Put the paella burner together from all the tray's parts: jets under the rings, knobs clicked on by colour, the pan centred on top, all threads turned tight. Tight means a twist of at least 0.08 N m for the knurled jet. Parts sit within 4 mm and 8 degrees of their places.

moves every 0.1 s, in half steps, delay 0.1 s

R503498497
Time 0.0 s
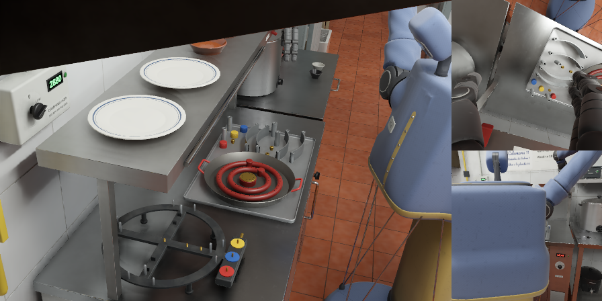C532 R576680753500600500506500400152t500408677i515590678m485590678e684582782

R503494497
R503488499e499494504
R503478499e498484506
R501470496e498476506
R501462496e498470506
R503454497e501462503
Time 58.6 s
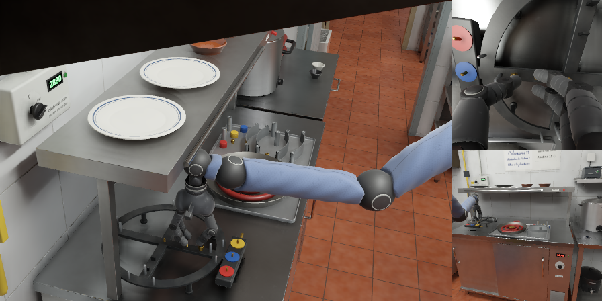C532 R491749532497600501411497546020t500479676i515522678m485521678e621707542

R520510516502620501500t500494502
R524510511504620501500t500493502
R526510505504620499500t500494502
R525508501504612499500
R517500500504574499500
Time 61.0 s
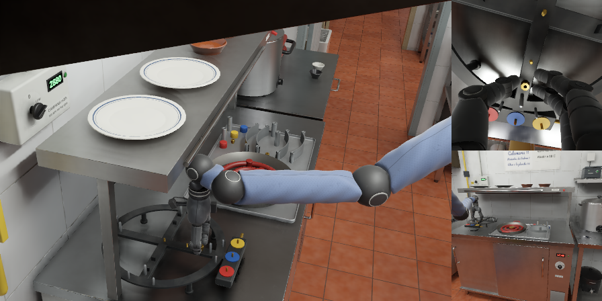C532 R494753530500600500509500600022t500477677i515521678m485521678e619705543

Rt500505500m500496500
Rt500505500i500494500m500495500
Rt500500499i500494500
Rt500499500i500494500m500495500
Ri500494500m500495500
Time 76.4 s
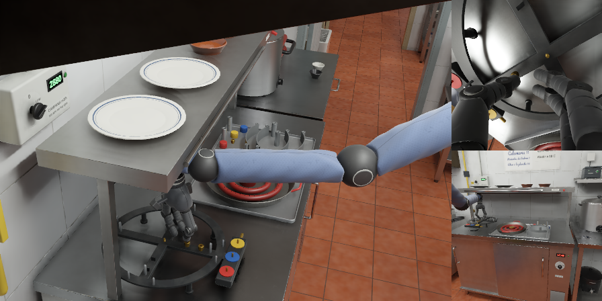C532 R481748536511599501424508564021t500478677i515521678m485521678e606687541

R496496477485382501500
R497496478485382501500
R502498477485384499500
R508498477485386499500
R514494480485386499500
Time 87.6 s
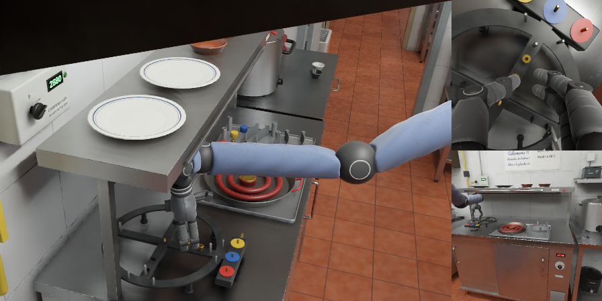C532 R487748526510599501521499402021t500477677i515521678m485521678e603683538

R503514499500508500500
R495516496504546499500
R489516496509586499500
R485516499511606500500
R485514505512610502500
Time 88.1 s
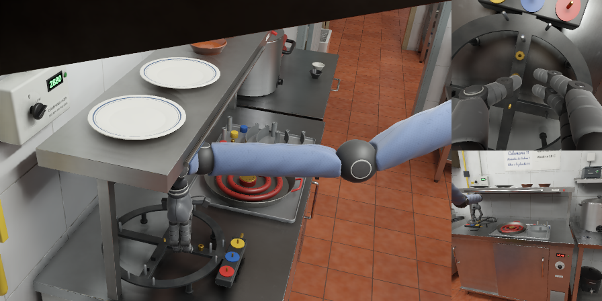C532 R484749526511599501470505405018t500480675i515521678m485521678e603683539

R488514510512610502500t500497502
R492514516512612502500t500496503
R495512519512612502500t500495503
R499512519511610504500t500493503
R503512520513612505500t500492503
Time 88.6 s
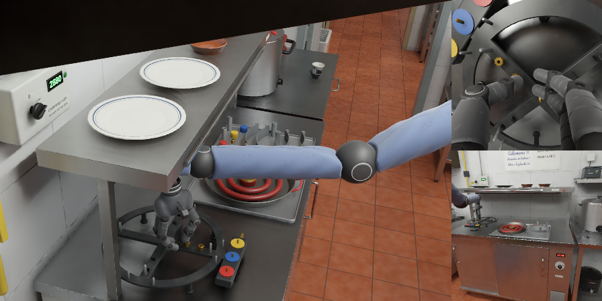C532 R480749530511599501404511475017t500482675i515521678m485521678e604684539

R508510520514610503500t500491503
R511510521514612503500t500490504
R514510520514612503500t500490504
R519510518515612501500
R522510515516610502500
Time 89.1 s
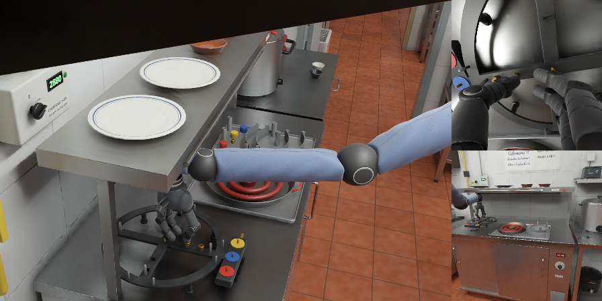C532 R481749536511599499427509568022t500476677i515521678m485521678e605686540

R524512509517612500500t500494502
R526512505517612500500t500495502
R527512501517612500500
R526510499517604500500t500496502
R518504498513568498500
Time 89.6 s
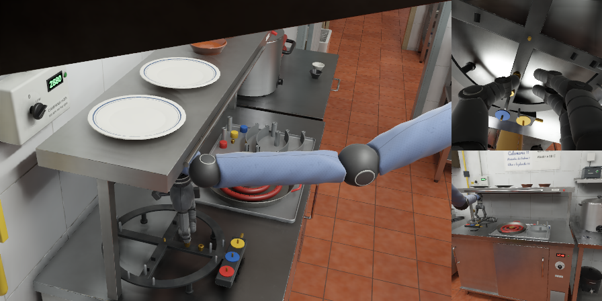C532 R486748537510600498517500599022t500476677i515521678m485521678e605687540

R509498499507518498500
R497498501500462500500
R489500500494418500500t500497501
R486500497490394498500
R486500493489390500500t500498500
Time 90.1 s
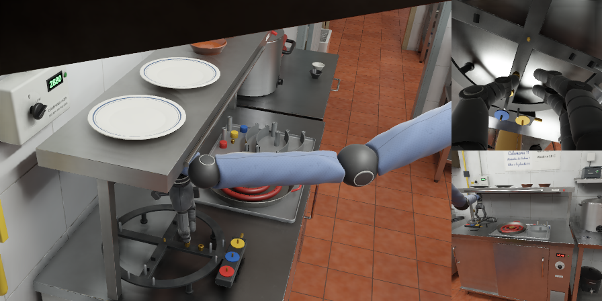C532 R484748537511599500478502598023t500475678i515521678m485521678e605687541

R487500489489390502500
R488500485487390502500t500502499
R489496483487390502500t500503499
R492496480487392502500t500503499
R497496480487392500500
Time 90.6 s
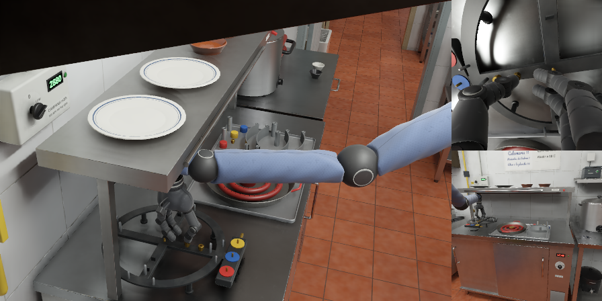C532 R480749533510599501406510532022t500476677i515521678m485521678e605687540

R501496479487392500500
R508496479485392499500t500501500
R512498479485392499500
R513496481485392499500
R517494483485392499500
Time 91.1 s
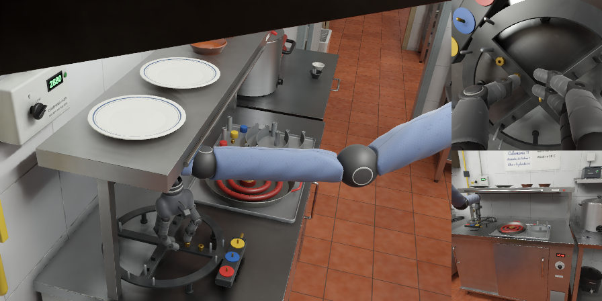C532 R481749529510599501417509445021t500477677i515521678m485521678e605686539

R521494484485390499500
R524496487487390500500
R524496492488392498500
R522496497488400498500
R515496499492436499500
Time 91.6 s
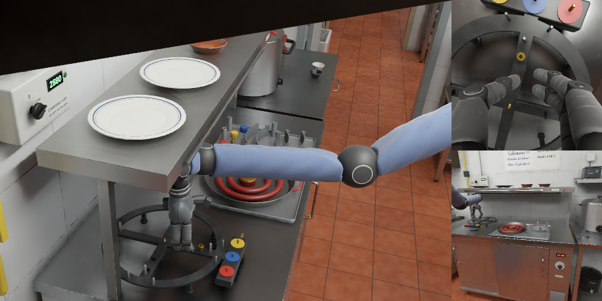C532 R486748526510600501510500401021t500477677i515521678m485521678e605685538

R507496498496476499500t500501499
hold
R503498497
hold
hold
R505504498
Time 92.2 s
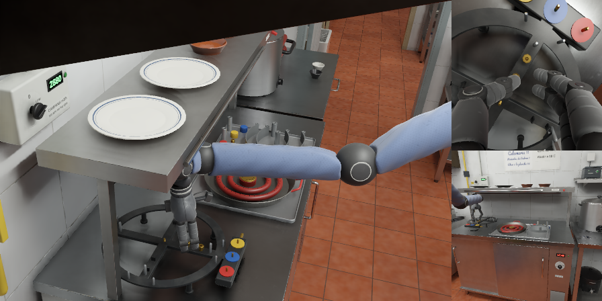C532 R487748526510599501521499402021t500478676i515521678m485521678e604685538

R503512497500508500500
R497514497504546499500t500500501
R489514496509586499500
R485514499511606500500
R485514505512612502500t500497502
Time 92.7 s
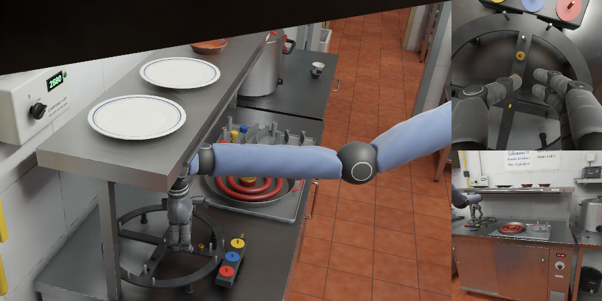C532 R484749526511599502471505405018t500480675i515521678m485521678e604684539

R488514510512610502500t500496503
R491512514512612502500t500495503
R496512518512612502500t500494504
R499512519511612504500t500493503
R503512520511612504500t500493503
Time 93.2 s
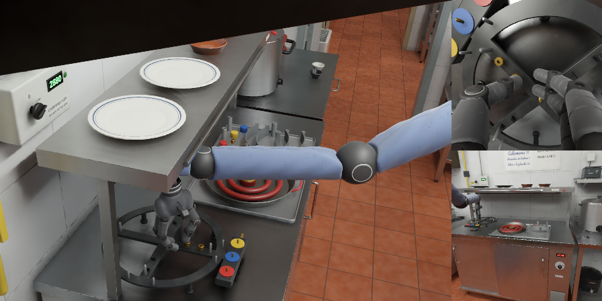C532 R480749530511599501404511474019t500480676i515521678m485521678e604684539

R508512520514610503500t500493503
R511510521514612503500
R515510518514614503500t500493503
R517512517515612501500t500494502
R521512512516610502500t500494502
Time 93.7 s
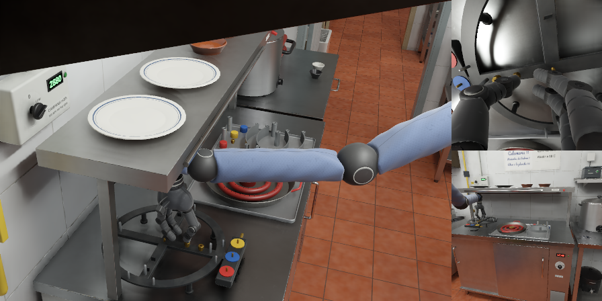C532 R481749536511599499427509567021t500477677i515521678m485521678e605685540

R524510509516614502500
R526510505516614502500
R526510503517612500500t500495502
R526510499518604498500
R518504498513566498500t500496501
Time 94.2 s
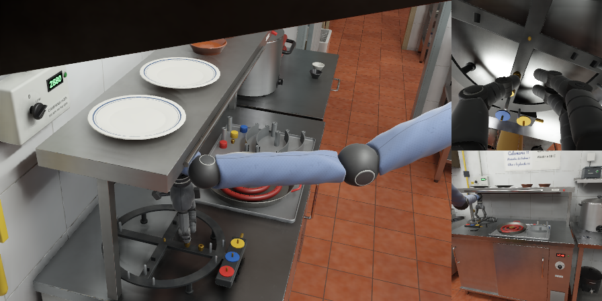C532 R486748537510600499517500599022t500477677i515521678m485521678e605686540

R509498499507518498500
R499498502498462499500
R489498500494418500500
R486498497492396499500t500498501
R486498493489390500500
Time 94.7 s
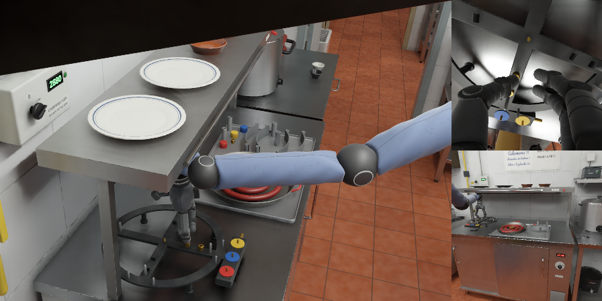C532 R484748537511599501478502598024t500474678i515521678m485521678e605687541

R487498489487390502500t500501500
R488498487487390502500t500503499
R489498483487390500500t500504499
R492496480487390500500
R497496480485392501500t500502499
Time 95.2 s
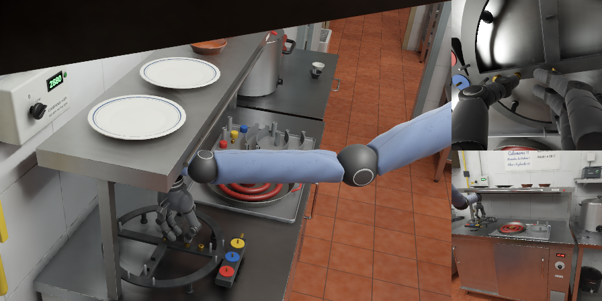C532 R480749533511599502406510532022t500477677i515521678m485521678e605686539

R503498480485392501500
R508496479487394500500
R509496480487394500500
R513494481485392499500
R517494483485392499500
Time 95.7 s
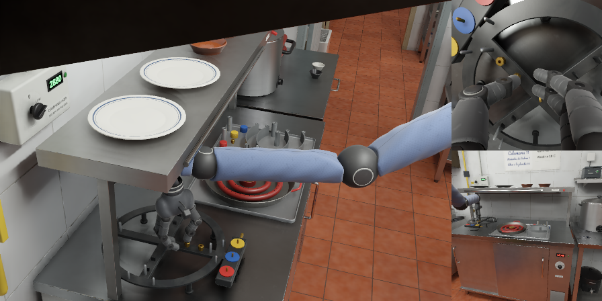C532 R481749528510599501423509437021t500478677i515521678m485521678e605687539

R521494484487392500500
R521494489488392498500
R524494494486392497500
R522494497488400498500
R516496497492436499500
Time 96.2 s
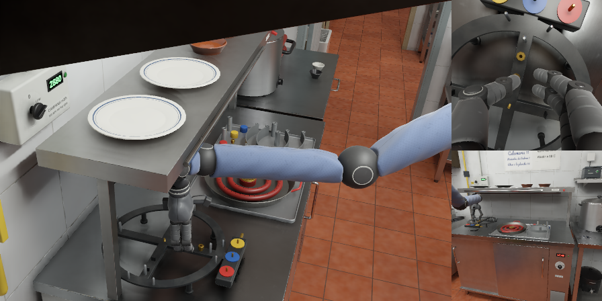C532 R486748526510600501510500400021t500477677i515521678m485521678e605686538

R510496497496476499500
R505496498
hold
R503498499
R503506499
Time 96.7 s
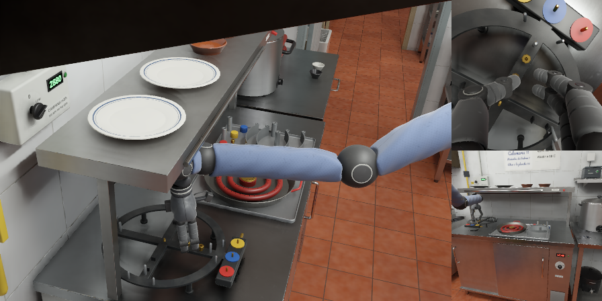C532 R487748526510599501521499402021t500477676i515521678m485521678e605685538

R503512499500508500500
R495514496504544499500
R489514496509584499500
R485514499511606500500t500498502
R485514505512612502500
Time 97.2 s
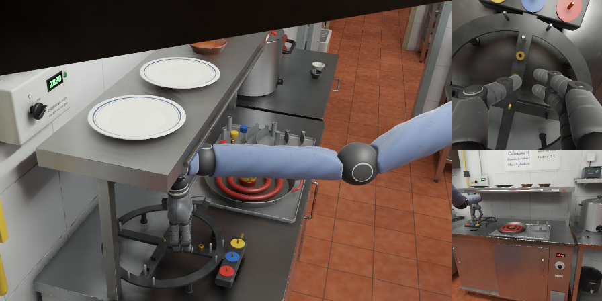C532 R484749526511599501470504405018t500480675i515521678m485521678e604685539

R488514510512610502500t500496503
R491514514512612502500t500495503
R494512517512612502500t500494503
R498512518514612503500t500493503
R501512520514610503500t500492504
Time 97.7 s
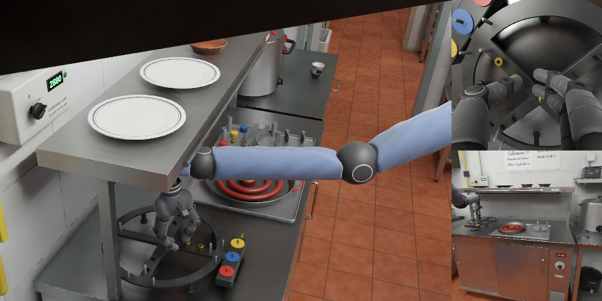C532 R480749530512599501404511475017t500481675i515521678m485521678e604684539

R508510520513610505500t500492504
R511510521513612505500t500491504
R517512519514612503500t500491503
R519512518515612501500
R522512515516612502500
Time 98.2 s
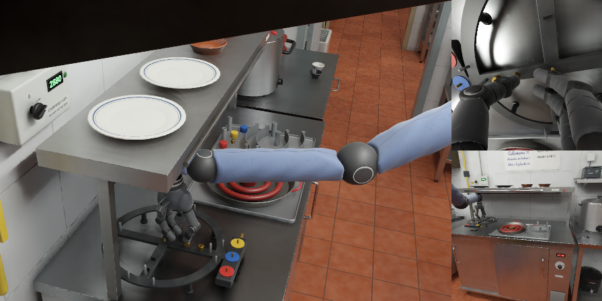C532 R481749536511599499427509568023t500476677i515521678m485521678e604685540

R524512509516610502500
R526512505517610500500t500497501
R525512501517612500500
R525510496517606500500t500497501
R518502496513568498500t500497502
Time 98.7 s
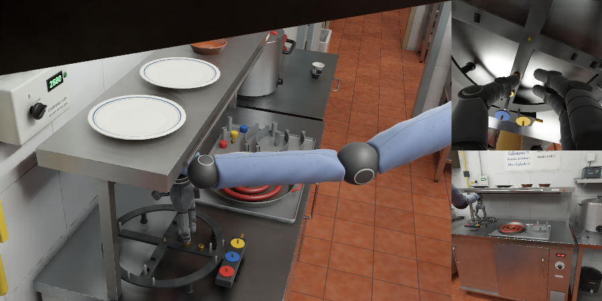C532 R486748537510600498516500599022t500477677i515521678m485521678e604685539

R509496499507520498500
R499496504501462498500
R490498503494416500500t500499501
R486496497489394500500t500502499
R486496493489390502500t500504498
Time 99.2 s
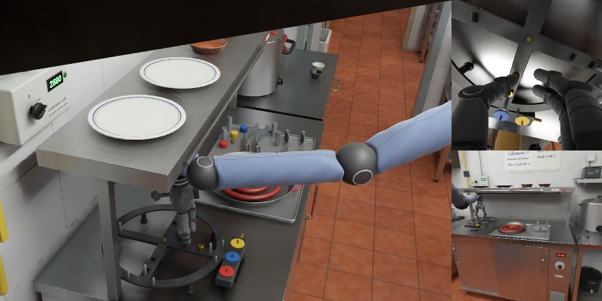C532 R484749537511599500478502597025t500474679i515521678m485521678e605686540

R485498488487390502500
R488498487487390500500t500504498
R491498484487392502500
R494498481487392502500t500501500
R497496480487394502500
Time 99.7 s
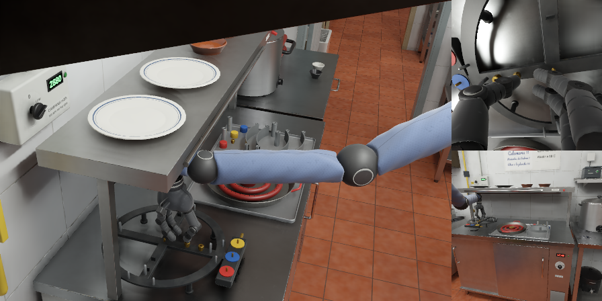C532 R480749534511599501406510532020t500478676i515521678m485521678e605686539

R501496479485392499500
R506496479485390499500
R510496478487392500500
R514496480487392500500
R517494483485392499500
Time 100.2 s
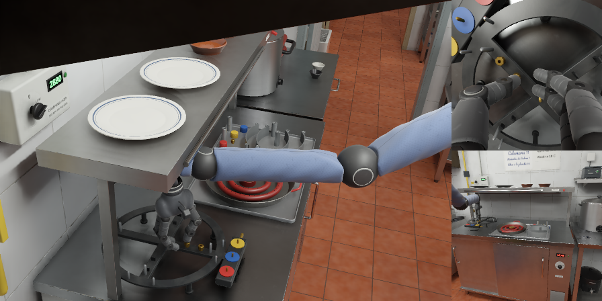C532 R481749528510599502423509437021t500477677i515521678m485521678e606687539

R520494486485392499500
R521494489485392499500
R524494492486392497500
R523494496488400498500
R516496497492436499500
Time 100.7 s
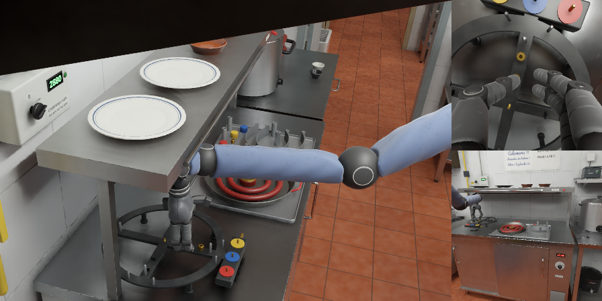C532 R486748526510600501510500400021t500477677i515521678m485521678e606687538

Rt500501499
hold
hold
hold
hold
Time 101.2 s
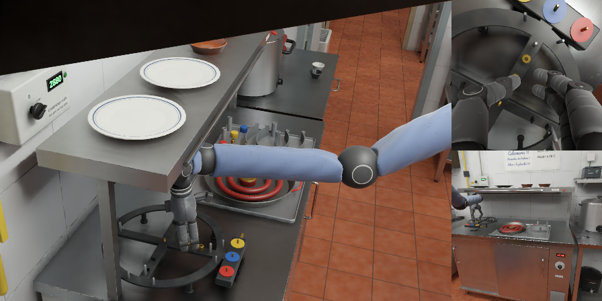C532 R487748526510599501520499402021t500478676i515521678m485521678e605686537

R504504499
R503512499500508500500
R497514497504544499500t500500501
R489514496509584499500t500499502
R485514501513606500500t500498502
R485514505512610502500
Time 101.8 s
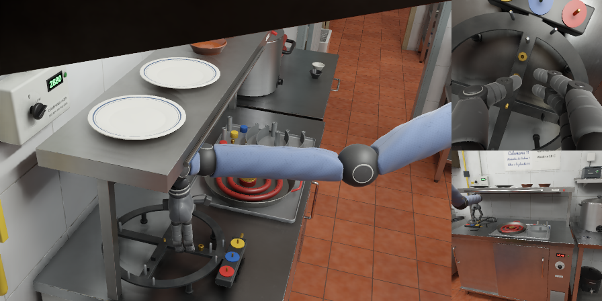C532 R484749526511599501481503402018t500481675i515521678m485521678e605685538

R486514510512612502500t500495503
R489512513512610502500t500494503
R494512517512610502500
R497512520511612504500t500493503
R503512520513612505500
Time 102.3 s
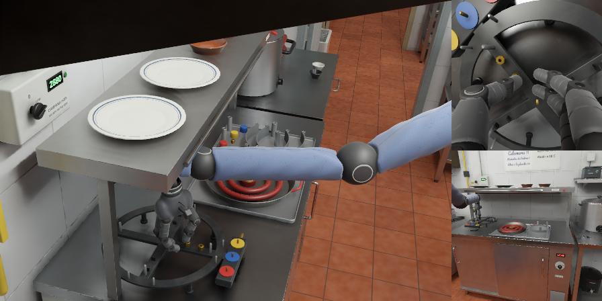C532 R480749530512599501407511465018t500481675i515521678m485521678e604684539

R507510522514612503500t500492504
R511510521514612503500
R515510518514610503500t500492503
R520512516515610501500
R520512514516610502500t500494502
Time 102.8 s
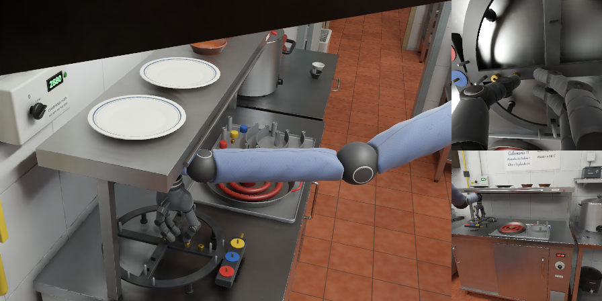C532 R481749535511599500415510552021t500477677i515521678m485521678e604685539

R524512511516612502500
R526512505516612502500t500496502
R527512501517612500500t500497502
R527510497518604498500
R518504498513566498500t500497501
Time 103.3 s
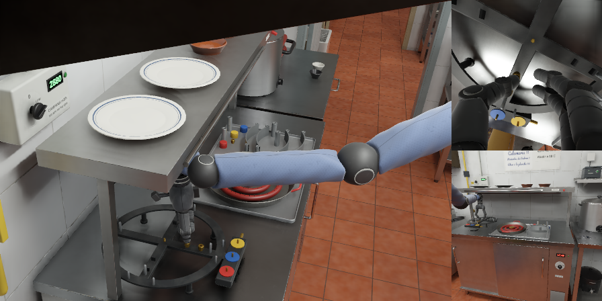C532 R485748537510600498499502600022t500476677i515521678m485521678e604685539

R509498499507518498500
R499498502501460498500
R489498500494416498500
R486500497490396498500
R488500491489392500500t500498501
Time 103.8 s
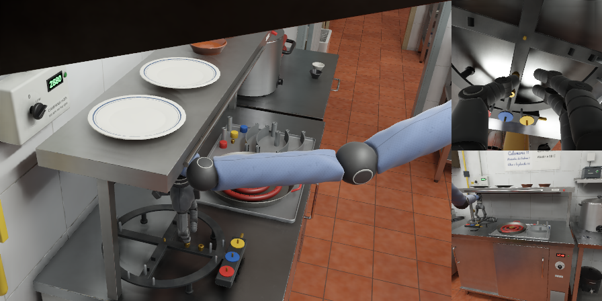C532 R484748538511599500488501599023t500476677i515521678m485521678e604685540

R488500487487390502500
R488500485487388502500t500499500
R490498481487388502500t500501500
R492498480487390502500t500501499
R497496480487392502500t500502499
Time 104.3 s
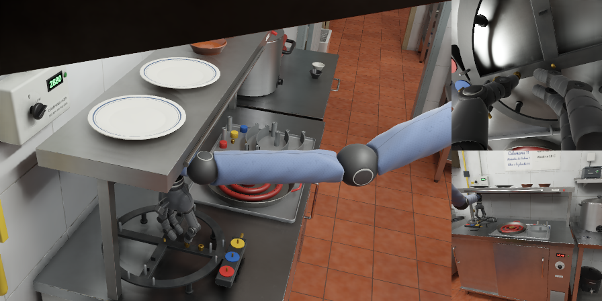C532 R480749534511599501410509542023t500475678i515521678m485521678e605686539

R501496479485392499500t500502499
R506496479485392499500
R510494478487392500500
R516496480487392500500
R517496483485392499500
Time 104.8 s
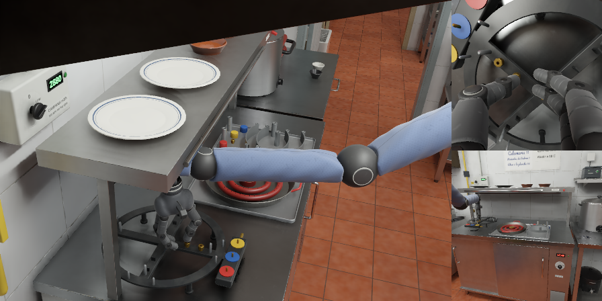C532 R481749529510599502417510445022t500477677i515521678m485521678e606687539

R520494486485392499500
R521494489485392499500
R522494491486392497500
R523494496488398498500t500501500
R516496497492436499500
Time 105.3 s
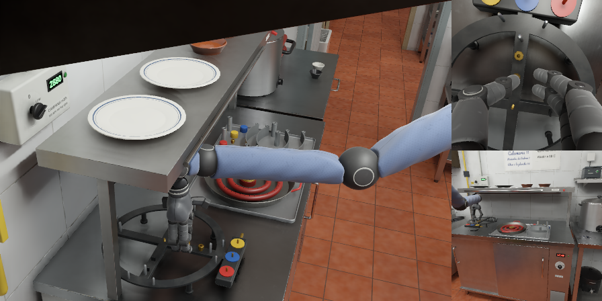C532 R486748526510599501502501400022t500477677i515521678m485521678e606687538

hold
hold
hold
R504506499500500500500t500502500
R503514499500508500500t500502499
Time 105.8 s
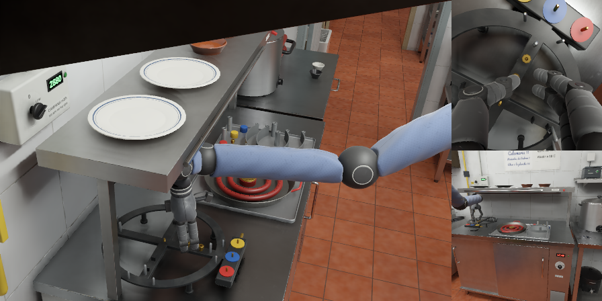C532 R487748526510599501520499402021t500477677i515521678m485521678e605687538

R497516497504544499500
R489516496509586499500
R485516499511608500500t500499501
R485514505512610502500t500498502
R488514510512612502500t500497503
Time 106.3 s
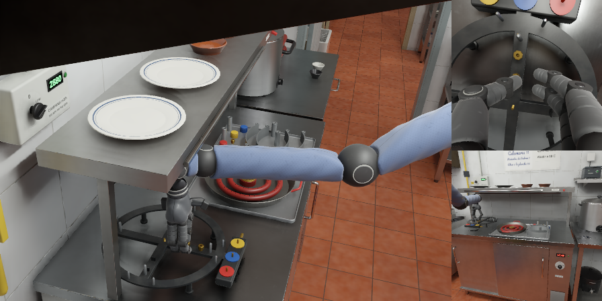C532 R483749527511599501461506408018t500481675i515521678m485521678e605686538

R491514514512612502500t500495503
R494512517512612502500
R498512518512610502500t500493503
R503512520512610502500t500492504
R507510522514612503500t500491504
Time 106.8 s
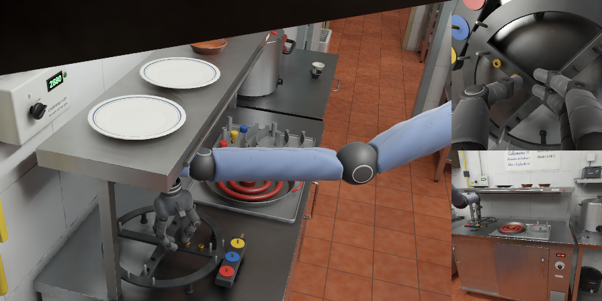C532 R480749531512599501402511484017t500482675i515521678m485521678e604684539

R511510521514612503500t500490504
R516510521514612503500t500490504
R519512518516612504500t500491503
R522512515516612502500
R524512509517612500500
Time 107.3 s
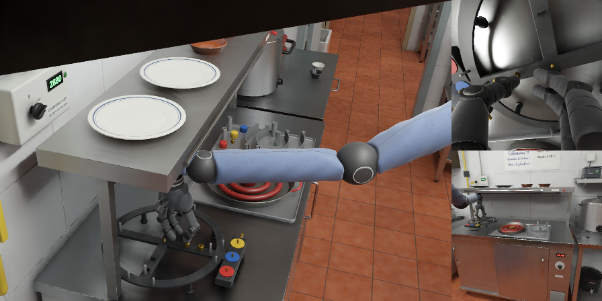C532 R482749536511599499434508575022t500476677i515521678m485521678e604685539

R526512505517612500500t500495502
R527512501517612500500t500496502
R526510499517604500500t500496502
R518504498513568498500t500496502
R508498501509520499500t500496502
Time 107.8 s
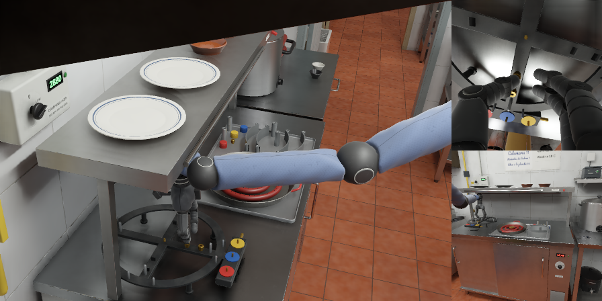C532 R486748537510600498516500599022t500476677i515521678m485521678e604684539

R499498504501462498500
R490496503494418500500t500501500
R485496499489396500500t500502499
R486498493489390500500t500503499
R487498489487390502500t500504499
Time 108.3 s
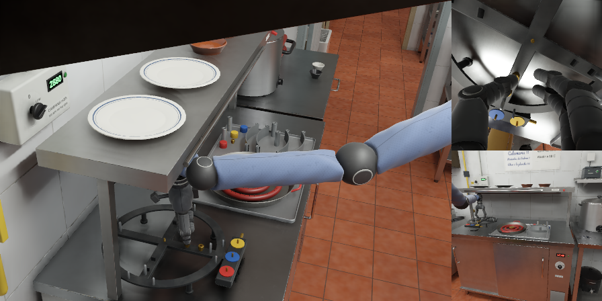C532 R484749537511599500468503595025t500474678i515521678m485521678e604685540

R488496485487390502500t500504499
R489496483487390502500t500504499
R492496482487390502500t500504498
R496496482487390502500
R501496481487390502500t500504498
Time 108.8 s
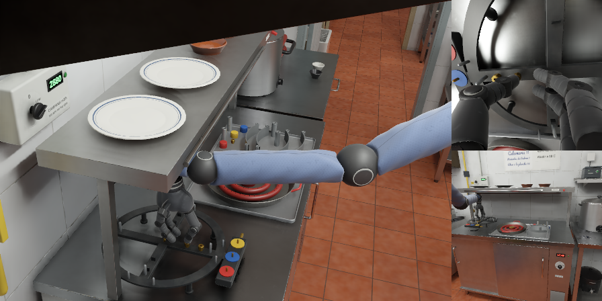C532 R480749533511599501406510533023t500476678i515521678m485521678e605686539

R503494480485390499500t500505498
R508494479485390499500
R511494481485390499500t500505498
R515494482485392499500t500506498
R519492483485390501500t500506498
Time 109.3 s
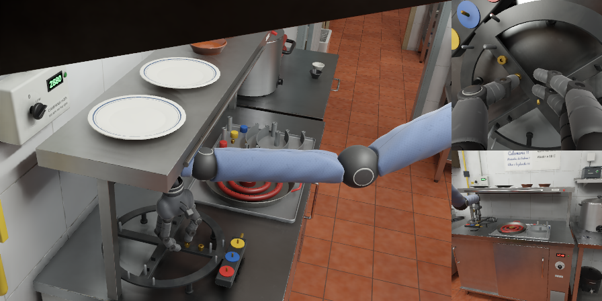C532 R482749528511599501429509430022t500476677i515521678m485521678e605687539

R520492486485390501500
R523492489485390499500t500506498
R522494493488398498500t500507498
R515494495492434499500
R507496494496474501500t500508498
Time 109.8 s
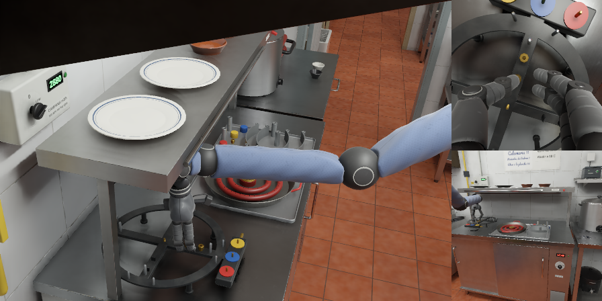C532 R487749527510599502516500401023t500476677i515521678m485521678e606687538

hold
hold
Rt500509498
Rt500510497
hold
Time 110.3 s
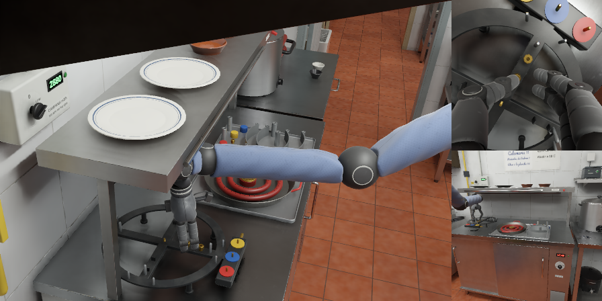C532 R487748527510600501521499402023t500475677i515521678m485521678e606687538

R505500493
R505506491t500511497
R503512491500514500500
R495512492504558499500
R488512493509598499500
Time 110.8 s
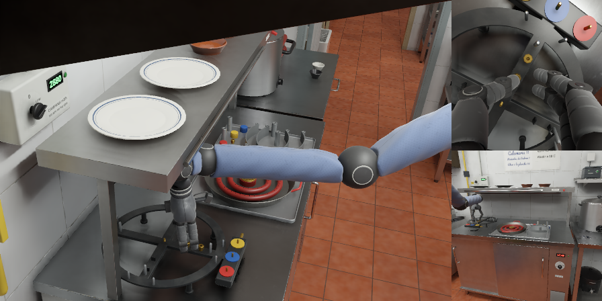C532 R486749527510600502512501401022t500476677i515521678m485521678e605687538

R484512496510616502500t500511497
R485512501512620502500t500511496
R487510506512618502500t500512496
R488510509511618504500
R491508514513620505500
